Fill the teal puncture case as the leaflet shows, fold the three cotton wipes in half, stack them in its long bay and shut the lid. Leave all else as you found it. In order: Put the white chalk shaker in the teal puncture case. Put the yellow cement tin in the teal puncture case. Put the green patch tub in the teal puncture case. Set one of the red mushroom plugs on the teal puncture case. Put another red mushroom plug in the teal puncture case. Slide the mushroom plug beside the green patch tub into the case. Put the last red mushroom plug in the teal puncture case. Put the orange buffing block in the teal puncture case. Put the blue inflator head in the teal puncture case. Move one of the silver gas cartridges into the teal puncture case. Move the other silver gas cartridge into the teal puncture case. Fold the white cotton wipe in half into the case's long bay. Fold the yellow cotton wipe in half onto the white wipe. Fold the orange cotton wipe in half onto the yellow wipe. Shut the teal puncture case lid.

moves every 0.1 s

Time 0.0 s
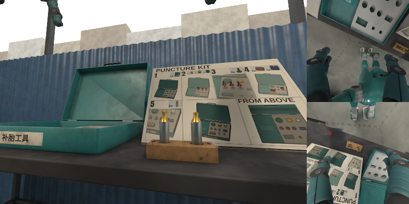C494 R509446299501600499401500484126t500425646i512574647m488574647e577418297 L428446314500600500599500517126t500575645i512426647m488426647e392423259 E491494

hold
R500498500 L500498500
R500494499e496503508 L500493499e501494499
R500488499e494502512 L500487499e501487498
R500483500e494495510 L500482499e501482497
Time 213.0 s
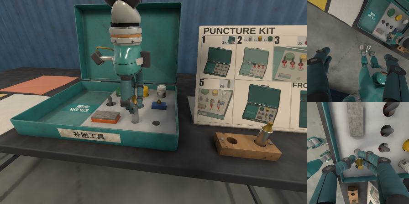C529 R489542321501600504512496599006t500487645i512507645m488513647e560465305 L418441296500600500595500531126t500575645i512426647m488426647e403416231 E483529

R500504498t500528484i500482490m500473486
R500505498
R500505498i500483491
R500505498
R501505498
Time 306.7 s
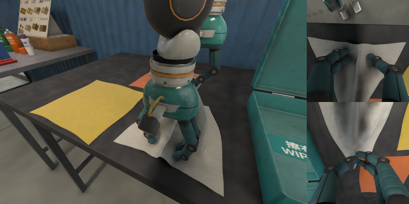C535 R528537327500600500411500546000t500494642i512505644m488503645e588468283 L507555292500600500411500546042t500533646i512472646m488475647e464437280 E500534

Lm500505500
Li500505500m500505500
Li500505500m500506500
Li500505500
Li500505500m500501500
Li500506500
L498503501i500506500
Li500502499m500502499
Lt500486497i500511497m500511497
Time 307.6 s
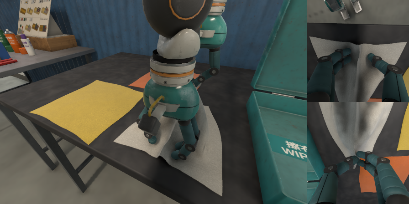C535 R528537327500600500411500546000t500494642i512505644m488503645e588468283 L508555292501600499411501546039t500533646i512476647m488476647e464437280 E500534

Lt500474492i500520493m500520493
Lt500467486i500526490m500525490
Lt500474488i500522491m500521491
L500501500t500484493i500515495m500515495
Li500513496m500513496
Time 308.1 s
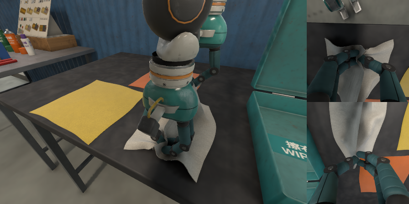C535 R528537327500600500411500546000t500494642i512505644m488503645e588468283 L507556292500600500411500546000t500508638i512496641m488496641e464437280 E500534

Lt500486494i500514495m500514495
L500501500t500485493i500515494m500515494
Lt500484492i500515493m500515493
Lt500483491i500516492m500516492
Lt500482491
L499499499
R500500501 L500496499m500516492
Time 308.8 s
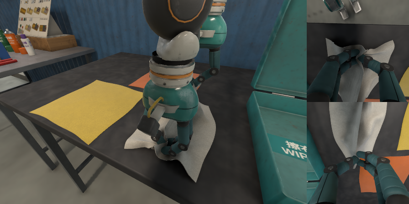C535 R528537327500600500411500546000t500494642i512505644m488503645e588468283 L507555292500600500411500546000t500508641i512496644m488497643e464437280 E500534

R501499501 L500492499t500482490i500517491m500517491
R501498501 L500488500t500481490i500518491
R501498501 L501487500
R500498501 L501487499m500518491
R500498502500501500500 L501487499t500481489i500518490
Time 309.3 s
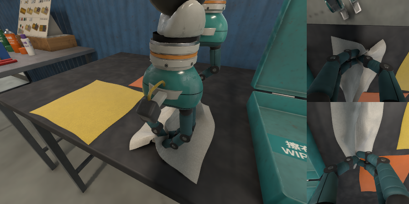C535 R529536327500600500411500546000t500494642i512505644m488503645e588468283 L507549292500600500411500546000t500508641i512496644m488497644e462433278 E500534

L501487499i500519490
R501499501 L500487500t500480489m500518490
R501498501 L500487500
R501498502 L501487499
R501498502 L501487499m500519490
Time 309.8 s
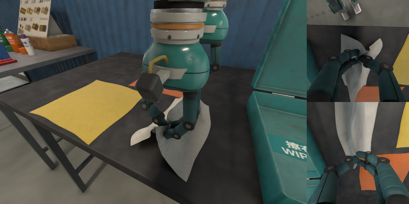C535 R529536328500600500412500547000t500494642i512505644m488503645e588467283 L508542291500600500411500546000t500508642i512496644m488497644e460428277 E500534

R501497502 L501487501
R501495502 L502487501
R502495503 L502488501t500479488i500519489
R502494503 L503488502
R502493504 L503488503
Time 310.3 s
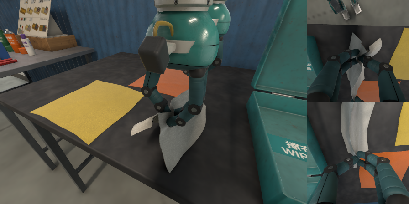C535 R530533330500600500412500547000t500494642i512505644m488503645e588466283 L509535292500600500411500546000t500508642i512497645m488498645e458424276 E500534

R502491505 L503487504
R503491505 L503487504
R503491505501500500500 L503488504
R503490505 L504488504
R503490505 L504488503
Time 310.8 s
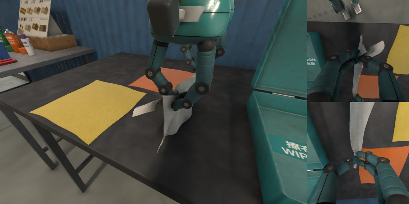C535 R531527333500600501412500547000t500494642i512505644m488503645e588464283 L511528294500600500411500546000t500508642i512497645m488498645e457422274 E500534

R503491505 L503488503
R502492504 L503488504
R501493504 L503491504
R501494503 L502494502
L501497501
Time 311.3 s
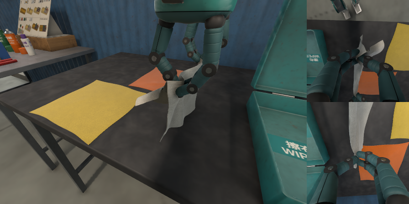C535 R532524335500600500411500547000t500494642i512505644m488503645e587462283 L512523296500600500411500546000t500508642i512497645m488498645e456420274 E500534

hold
hold
hold
hold
hold
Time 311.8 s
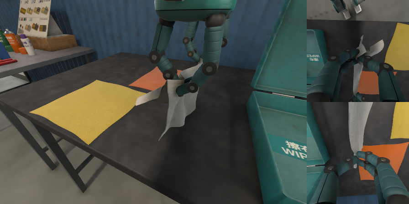C535 R532524335500600501412500547000t500494642i512505644m488503645e587462283 L512523296500600500411500546000t500508642i512497645m488498645e456420274 E500534

hold
hold
hold
hold
B499497500
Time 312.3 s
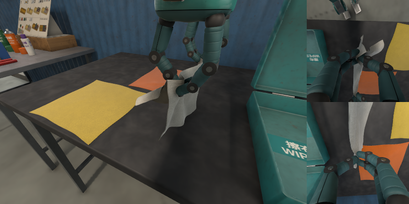C535 R532524335500600501412500547000t500494642i512505644m488503645e587462283 L512523296500600500411500546000t500508642i512497645m488498645e456420274 E500534

B496491500
B493483500
B490477500
B487472500
B486469500
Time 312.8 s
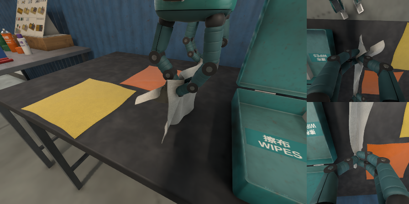C535 R533524335500600500412500547000t500494642i512505644m488503645e585462284 L512523296500600500411501546000t500508642i512497645m488498645e454420274 E500534

B486467500
B487468500
B488471500
B489476500
B492482500
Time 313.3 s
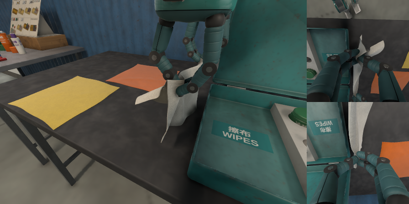C535 R532524335500600501412500547000t500494642i512505644m488503645e586462284 L512523296500600500411500546000t500508642i512497645m488498645e455420274 E500534

B495489500
hold
hold
hold
hold
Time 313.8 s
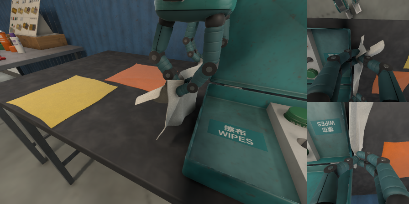C535 R532524335500600500412500547000t500494642i512505644m488503645e587462283 L512523296500600500411500546000t500508642i512497645m488498645e457420273 E500534

hold
hold
hold
hold
hold
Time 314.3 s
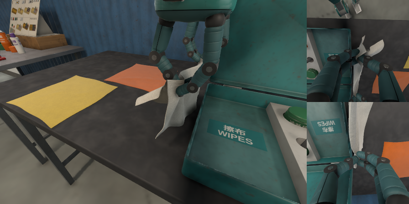C535 R532524335500600500412500547000t500494642i512505644m488503645e587462283 L512523296500600500411500546000t500508642i512497645m488498645e456420274 E500534

E493500
E471503
E441506
E417509
E411510
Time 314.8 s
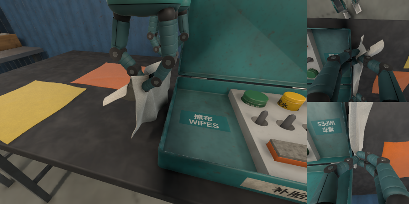C536 R505523339500600501403500523000t500494642i512505644m488503645e570461303 L495522297500600500403500522000t500508642i512497645m488498645e446420261 E485536

E429508
hold
hold
hold
hold
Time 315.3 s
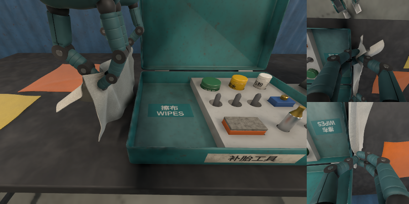C538 R483522338500600500400500504000t500494642i512505644m488503645e554461315 L481522294500600500400500503000t500508642i512497645m488498645e441419250 E474537

hold
hold
hold
R503501501 L503501501
R506503503500499501500 L506503502500499501500
R509504504 L509504503
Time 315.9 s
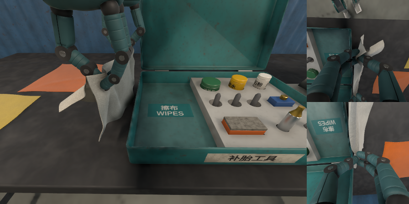C538 R484523338499600500400499503000t500494642i512505644m488503645e556461315 L483522294500600500400500502000t500508642i512497645m488498645e442420250 E474537

R511504505500498501500 L510505504500499502500
R511505505500498502500 L511505504500499502500
R511506504500498502500 L512505504501498502500
R512505503500499502500 L512505504
R512505502500499502500 L512506503500499502500
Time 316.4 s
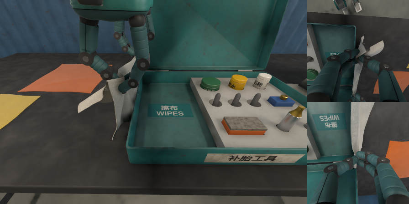C538 R490526340496600500400496500000t500494642i512505644m488503645e563463316 L488525297497600500400497500000t500508642i512497645m488498645e449422253 E474537

R512506502500499502500 L512506501500500502500
R512505502500500502500 L512505501500500502500
R512505501500500503500 L512505500500500503500
R513506500500500503500 L513505500500500503500
R513506499500500502500 L513505500500500503500
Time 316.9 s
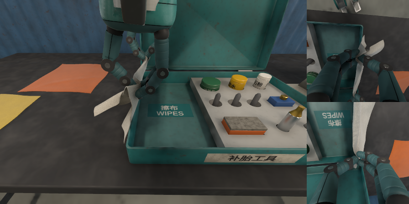C538 R497529341492600500400492499000t500494642i512505644m488503645e572465315 L495528297492600500400492500000t500508642i512497645m488498645e458425255 E474537

R512505500500500503500 L513506500500500503500
R512505501500500503500 L512506499
R512506500499500502500 L512506500501500502500
R512506500499500502500 L512506500501500503500
R512507500500500503500 L512507500500500503500
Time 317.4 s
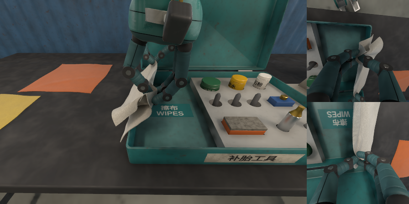C538 R503532341487599500401487500000t500494642i512504644m488503645e580466314 L502531297487599501401487500000t500508642i512497645m488498645e467428256 E474537

R512507500500500503500 L511507500500500502500
R511507500500500502500 L511507500500500502500
R511507500500500502500 L511507500500500502500
R511508500500500503500 L511508500500500502500
R511508500500500503500e513500496 L511508500500500503500
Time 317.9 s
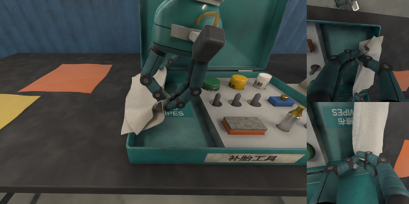C538 R509536341482598500402482500000t500494642i512504644m488503645e588468312 L508535297483598500402483500000t500508642i512497645m488498645e474433257 E474537

R511508501500500502500 L511508499
R511508500500500502500 L511508500500500502500
R510508500500500502500 L510508500500500502500i500520489
R508506500500500502500 L508506500500500502500
R505504500 L505504500m500519489
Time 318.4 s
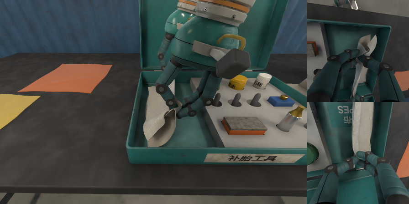C538 R515540341478598500402478500000t500494642i512504644m488503645e594469310 L513539297478598500402478499000t500508642i512497645m488498645e481438257 E474537

R503502500
hold
L500500500
hold
hold
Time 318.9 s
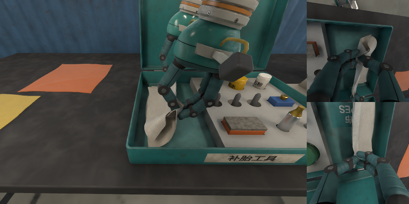C538 R516541341478598500402478500000t500494642i512504644m488503645e595469310 L514540297478598500402478499000t500508642i512497645m488498645e482439257 E474537

hold
hold
hold
R501501500500500501500 L502501500500500501500
R503502500 L503503500
R505504500500500501500 L505504500500500501500
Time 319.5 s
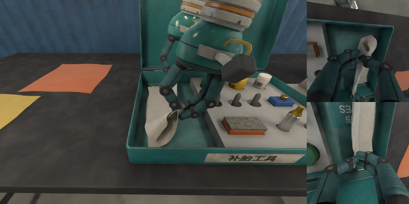C538 R516541341477597500403477500000t500494642i512504644m488503645e596469309 L514540297477597500403477500000t500508642i512497645m488498645e483440257 E474537

R505505500 L506505500
R506505500500500501500 L507505500500500501500
R507505500500500501500 L506505500
R507505500500500501500 L507506500500500501500
R506505500500500501500 L507505500500500502500
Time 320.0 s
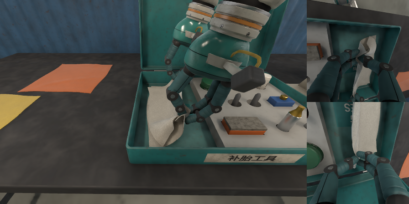C538 R519544341475597500403475500000t500494642i512504644m488503645e599470308 L518543297475597500403475499000t500508642i512497645m488498645e486444257 E474537

R506505501500500501500 L507505500
R506505501500500502500 L506505500
R507505500 L507506500500500501500
R507504500 L507505500
R507505500500500501500 L507504499
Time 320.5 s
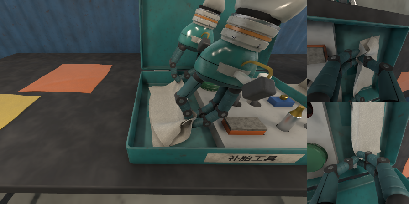C538 R523546341473596500404473500000t500494642i512504644m488503645e602471306 L521546297473596500404473500000t500508642i512497645m488498645e491448256 E474537

R506505500 L507504500500500501500
R505504500 L506504500
R504502500 L503503500
L501501500
hold
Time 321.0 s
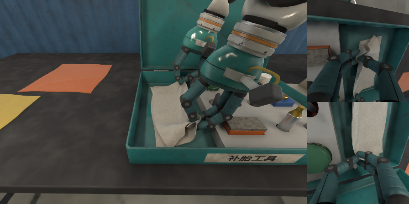C538 R525548341472596500404472500000t500494642i512504644m488503645e604471305 L524548297472596500404472500000t500508642i512497645m488498645e493451255 E474537

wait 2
Rt500519489i500487493m500483491 Lt500482490i500516491m500516491
Rt500506497i500498498m500496497 Lt500493497i500504497m500503497
Rt500491502i500511502m500511501 Lt500508502i500489501m500488501
Rt500485504i500515503m500517502 Lt500513504i500484502m500483502
Rt500483504i500516503m500518502 Lt500515504i500483502m500482502
Rt500490502i500509501m500511501 Lt500509502i500489501m500489501
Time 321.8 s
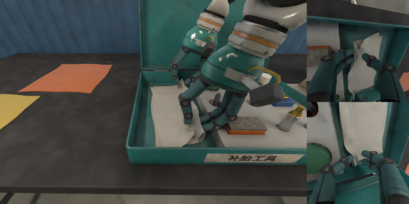C538 R525548341473596500404473500022t500480645i512519646m488519647e604471305 L524548297472596500404472500021t500520645i512482646m488481646e493451255 E474537

Rt500497500m500504500 Li500496500m500496500
Lt500500501
Rt500501500m500499500 Lt500499500m500501500
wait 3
R502496500 L502496500
R505492500500500499500 L504492500500500499500
R507487500500500498500 L506487500500500498500
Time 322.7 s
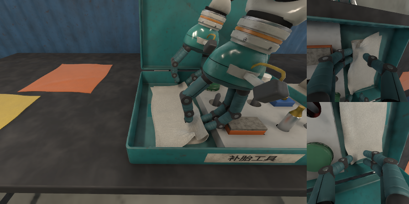C538 R526546341473596500404473500024t500479645i512521646m488520646e604470305 L525546297473596500404473500024t500521645i512479646m488480646e493450255 E474537

R507484500500500497500 L507484500500500497500
R506481500501500496500 L506482500501500496500
R503481500500500495500 L504482500500501495500
R501481500500500495500 L501481500500500494500
R500480500500500495500 L501481500500500494500
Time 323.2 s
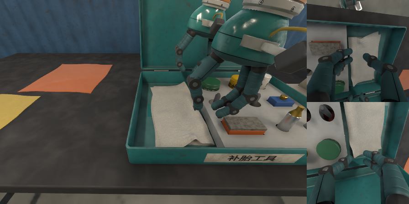C538 R529537341480598500402480500024t500479645i512521646m488520646e604465305 L527536297481598500402481500024t500521645i512479646m488480646e489442255 E474537

R500480500500500494500e493487504 L500480500500500495500
R500481500500500494500 L501482500500500495500
R500485500500500496500 L501486500500500496500
R500490500500500497500 L500490500499500497500
hold
